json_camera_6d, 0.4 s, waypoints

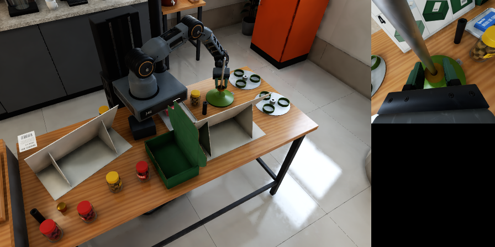R 208 -221 1540, -3 97 -26, -100 -2 2, 42. Base. Camera 1864, 0 -69 -73
{"arm": {"position": [0.208, -0.221, 1.540], "rotation": [-0.011, -0.259, -0.966, -1.000, -0.022, 0.018], "gripper": 0.042}, "base": [0.000, 0.000, 0.000]}

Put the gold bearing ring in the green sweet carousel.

{"arm": {"position": [0.208, -0.195, 1.567], "rotation": [-0.012, -0.255, -0.967, -1.000, -0.019, 0.017], "gripper": 0.032}, "base": [0.000, 0.000, 0.000]}
